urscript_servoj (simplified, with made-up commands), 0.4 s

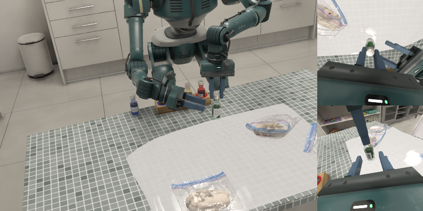R joints 25 9 -3 78 -104 74 -78, 565 -91 112, 34 88 -32, 94 -32 12, 50. L joints 81 0 -84 53 78 -82 -137, 574 -38 146, 10 -9 -99, -18 -98 7, 23. Torso joints 176. Base. Camera 1654 -372 745, -87 10 -48, 18 98 -11
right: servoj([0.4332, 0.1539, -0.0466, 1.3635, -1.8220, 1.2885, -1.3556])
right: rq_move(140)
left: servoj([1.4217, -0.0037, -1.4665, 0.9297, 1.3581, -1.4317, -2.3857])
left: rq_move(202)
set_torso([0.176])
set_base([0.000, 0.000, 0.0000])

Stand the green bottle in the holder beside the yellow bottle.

right: servoj([0.3392, 0.3632, 0.0314, 1.5743, -1.7602, 1.5540, -1.2414])
right: rq_move(146)
left: servoj([1.4500, -0.0102, -1.5109, 1.1744, 1.4084, -1.5004, -2.4234])
left: rq_move(255)
set_base([0.000, 0.000, 0.0002])
